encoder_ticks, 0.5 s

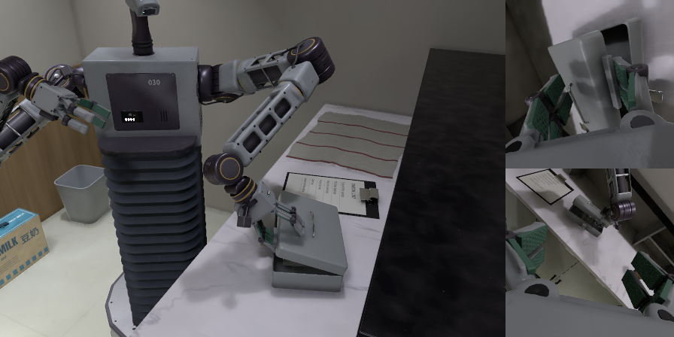R joints 42 43 -14 136 -82 78 -26, 405 -55 1256, 17 86 -47, 96 -3 29, 112. L joints -56 135 42 105 -102 91 45, 573 396 1024, 9 65 -75, -12 -75 -66, 69. Torso joints 368. Camera 1341 253 1638, -87 7 -49, 7 100 1
2523,2535,1884,3596,1111,2931,1753,112,1407,3589,2530,3247,882,3089,2557,69,368

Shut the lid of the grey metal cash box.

2524,2534,1885,3596,1112,2931,1754,112,1367,3609,2537,3244,881,3069,2593,69,368
